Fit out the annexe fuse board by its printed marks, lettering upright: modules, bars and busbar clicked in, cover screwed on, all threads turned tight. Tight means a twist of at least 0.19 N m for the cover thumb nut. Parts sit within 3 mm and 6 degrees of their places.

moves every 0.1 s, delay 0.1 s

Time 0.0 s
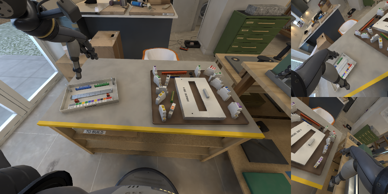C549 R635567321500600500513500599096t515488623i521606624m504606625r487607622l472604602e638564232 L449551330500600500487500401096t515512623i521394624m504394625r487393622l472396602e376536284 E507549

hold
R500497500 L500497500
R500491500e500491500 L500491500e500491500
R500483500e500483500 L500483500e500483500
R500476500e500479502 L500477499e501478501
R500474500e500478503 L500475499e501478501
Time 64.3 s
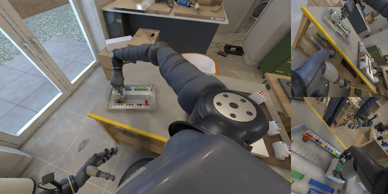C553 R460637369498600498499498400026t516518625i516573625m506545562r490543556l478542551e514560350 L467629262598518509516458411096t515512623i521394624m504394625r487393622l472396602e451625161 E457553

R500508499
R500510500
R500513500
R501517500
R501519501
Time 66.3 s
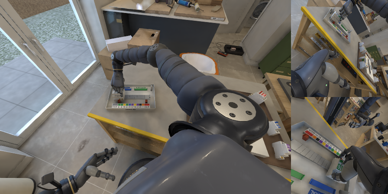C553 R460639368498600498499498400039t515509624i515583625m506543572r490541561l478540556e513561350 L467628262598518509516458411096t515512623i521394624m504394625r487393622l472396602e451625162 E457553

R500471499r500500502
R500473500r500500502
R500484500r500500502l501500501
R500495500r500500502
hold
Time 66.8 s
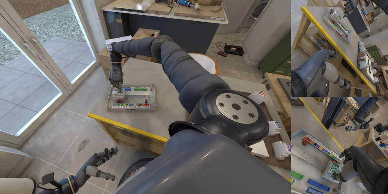C553 R460627368497600499499498400038t515510624i515583625m506543574r490541565l479540559e518555351 L467628262598518509516458411096t515512623i521394624m504394625r487393622l472396602e451625162 E457553

Rr500499501l500499501
Rr500499501 B500500499
B500500489
B500500471
R502500501500501500500 B500500454
B500500447
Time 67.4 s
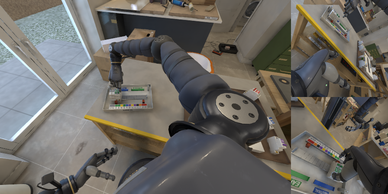C553 R460627369498600499499499400038t515510624i515583625m506543574r490540566l479539560e515555352 L467628262598518509516458410096t515512623i521394624m504394625r487393622l472396602e452625161 E457553

R502500501 B500500451
B500500463
B500500482
R498500498
R497500499
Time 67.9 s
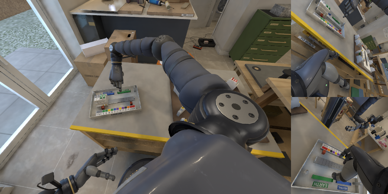C553 R460627368497600498498498400038t515510624i515583625m506543574r490540566l479539560e518555352 L467628262598518509516458411096t515512623i521394624m504394625r487393622l472396602e450625162 E457553

hold
R500500500
hold
hold
hold
R508490497500502500500
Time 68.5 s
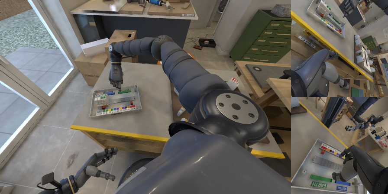C553 R460627368497600498498498400038t515510624i515583625m506543574r490540566l479539560e517555351 L467628262598518509516458411096t515512623i521394624m504394625r487393622l472396602e451625162 E457553

R519481494500504500500
R535482490500508500500
R548489485500511500500e566484504 Le500500499
R556493481500513500500e573487498
R560494480500514499500e576494490
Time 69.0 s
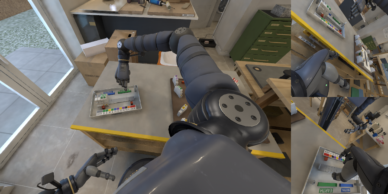C553 R474620364498600499487499401038t515510624i515583625m506543574r490540566l479539560e539548354 L467628262598518509516458411096t515512623i521394624m504394625r487393622l472396602e451625161 E457553

R562496479500514499500e575497482
R562498479499514500500
R561499479499515500500
R561501480499515499500
R562502480500514499500
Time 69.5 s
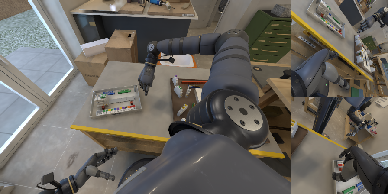C553 R511618352498600500458499409038t515510624i515583625m506543574r490540566l479539560e588549337 L467628262598518509516458411096t515512623i521394624m504394625r487393622l472396602e450625161 E457553

R562503480500514499500
R561505480499514499500
R560507481499514499500e540514440
R555507483500513499500e531514442
R548508484500511499500e522510449
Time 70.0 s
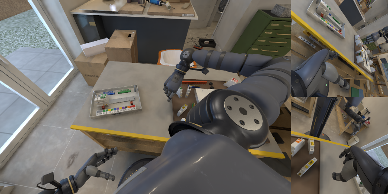C553 R544621341499600500435500424038t515510624i515583625m506543574r490540566l479539560e613557305 L467628262598518509516458411096t515512623i521394624m504394625r487393622l472396602e450625162 E457553

R537511488499508499500
R526512492499506499500
R513508496
R504503499
hold
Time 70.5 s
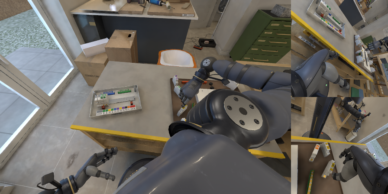C553 R559626336500600500427500432038t515510624i515583625m506543574r490540566l479539560e617558293 L467628262598518509516458411096t515512623i521394624m504394625r487393622l472396602e450625161 E457553

hold
hold
R501510501500501500500
R501520502
R501523501500501500500
R501522501t500504500i500496500
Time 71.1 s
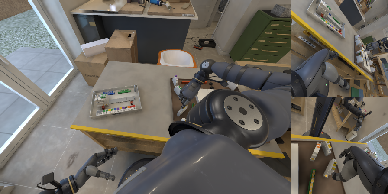C553 R560632336500600500426500433038t515510624i515583625m506543574r490540566l479539560e616558296 L467628262598518509516458411096t515512623i521394624m504394625r487393622l472396602e450625162 E457553

R500518500t500505500i500495500
R500513500i500495500e498504504
Rt500504500i500495500
Rt500504500i500495500
R500500499i500495500
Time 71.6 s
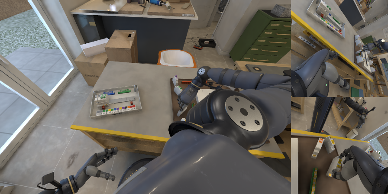C553 R560639337500600500426500433030t515515624i515577625m506543574r490540566l479539560e616559297 L467629262598518509516458411096t515512623i521394624m504394625r487393622l472396602e450625161 E457553

Rt500504500i500495500
Rt500503500i500497500
Rt500508499i501493499m500500498r500500498l500501498
Rt501514498i502487498m500500497r500500497l501500497
Ri502487497m500500497r500500497l501501497
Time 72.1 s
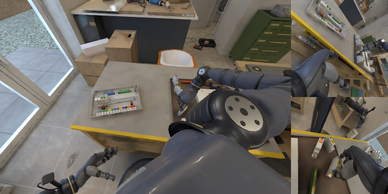C553 R560639336500600500426500433025t515518624i516573626m506543572r490540564l479539558e616559297 L467629262598518509516458411096t515512623i521394624m504394625r487393622l472396602e450625161 E457553

R499498500500501500500t501516497i501485497m500500497r500500497l501501497
R493487501500504500500m500500497r500500497
R484477503500508500500m500500497r500500497l500500498
R466478506500516500500m500500497r500500497l500500498
R449484509500525500500e497500510
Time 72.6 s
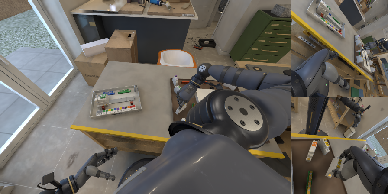C553 R552632338500600500417500444025t515519624i515573625m506544567r490540560l479540554e616558297 L467629262598518509516458410096t515512623i521394624m504394625r487393622l472396602e450625162 E457553

R439487512500531500500m500500497r500501497l500501498e493501518
R437490513501533500500e491498523
R441492511501531500500e488488530
R447493509501528501500m500501498r499501499l500501498e484483534
R450494508500525501500e481490534
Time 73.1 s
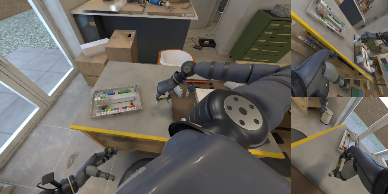C553 R521627344502600499400502498025t515519624i515573625m506544564r490541557l478541552e610554312 L467628262598518509516458411096t515512623i521394624m504394625r487393622l472396602e450625161 E457553

R453495508500523501500
R456496508501522501500m500501499r500502499
R458497508501522501500
R457498508501522500500
R456498509501523500500
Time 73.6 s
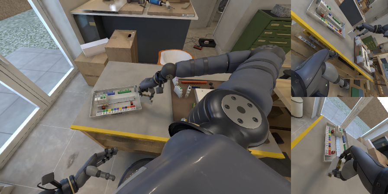C553 R499625348501600499406501535025t515519624i515573625m506545562r490543556l478542551e598552327 L467629262598518509516458411096t515512623i521394624m504394625r487393622l472396602e450625161 E457553

R453498509501525501500e450502538 Le499500500
R445499511501529501500e436508539
R436501512500533501500
R432501513500535501500
R433503512501534500500
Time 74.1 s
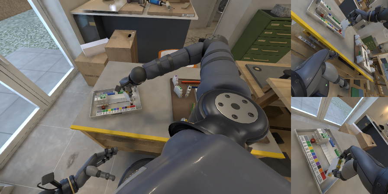C553 R465625355500600499442501582026t515519624i515573625m506545562r490543556l478542550e556555352 L467628262598518509516458411096t515512623i521394624m504394625r487393622l472396602e450625161 E457553

R440504510501531500500
R450507509500527500500e427511498
R466513506500519500500e450508495
R480517503501511500500
R492511502501505500500
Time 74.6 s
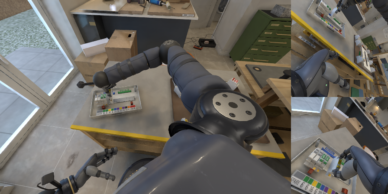C553 R442631359500600499481501598026t515519624i515573625m506545562r490543556l478542550e523561352 L467628262598518509516458411096t515512623i521394624m504394625r487393622l472396602e451625161 E457553

R499503501
hold
hold
hold
R496501498
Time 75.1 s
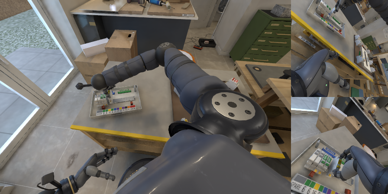C553 R441632359500600500482500598026t515519624i515573625m506545562r490543556l478542550e522562352 L467628262598518509516458411096t515512623i521394624m504394625r487393622l472396602e450625161 E457553

R492503495499499501500
R492507496
R495509499
R498510499
R499509499
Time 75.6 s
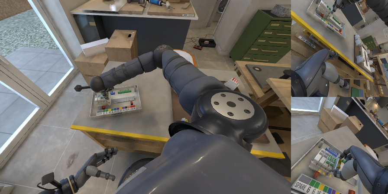C553 R438636358499600499481501598026t515519624i515573625m506545562r490543556l478542550e519564351 L467628262598518509516458411096t515512623i521394624m504394625r487393622l472396602e450625161 E457553

R500508499
R500508499
R500510500
R500513499
R501517499500500499500
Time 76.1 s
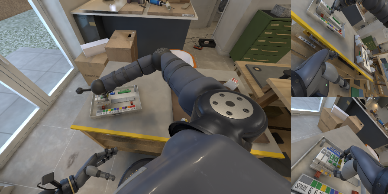C553 R437640358498600500481500598025t515519624i515573625m506545562r490543556l478542550e518567351 L467628263598518509516458410096t515512623i521394624m504394625r487393622l472396602e450625162 E457553

R502520500
R502518499
R502516499
R502510499e499499500
R503503499t501511498i502489498
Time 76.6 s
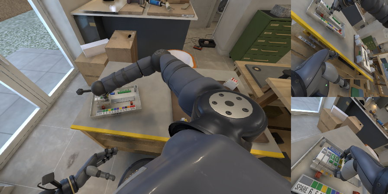C553 R437640359498600501481499598026t515519624i514573625m506545562r490543556l478542550e517567350 L467629263598518509516458410096t515512623i521394624m504394625r487393622l472396602e450625162 E457553

R502500499t500504500i500496500
R502499499t500499500i500501500
Rt500498500i500502500
R501500500t500497500i500503500
Rt499496500i499503500
Rt500494500i500507500m500499505r500498504l500498504
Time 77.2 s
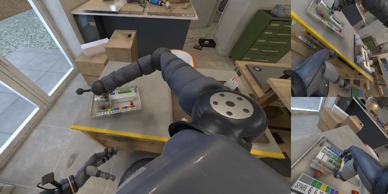C553 R438640358500600499481501598030t515516624i514577625m506545562r490543556l478542550e518566350 L467628262598518509516458410096t515512623i521394624m504394625r487393622l472396602e450625161 E457553

Rm500498507l500499503
Ri501504500m500498507r500498507l501498505
R500497500m500500506r500500504
R501486500m500500505r500500504l500500502
R506475501r500500502l500500502
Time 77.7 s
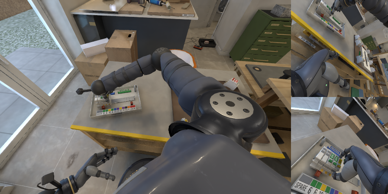C553 R438639358500600499481501598038t515511624i515583625m506543572r490541563l479539556e519565350 L467629262598518509516458411096t515512623i521394624m504394625r487393622l472396602e450625161 E457553

R521474503500499500500r500500502
R539479505500498500500r500500502l500500502e541484509
R552486508500497500500l500500502e553485507
R559492509500497500500r500499501e561490502
R562495509500497500500e565492496
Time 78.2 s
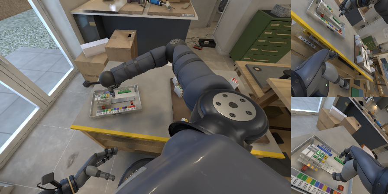C553 R453628360499600500478500598038t515510624i515583625m506543574r490541565l478540559e535558354 L467628262598518509516458411096t515512623i521394624m504394625r487393622l472396602e450625161 E457553

R562496508499496499500e567492490
R562495508499496499500e569492483
R562495509500497500500e567493476
R562495509500497500500e566492469
R561495509500497499500
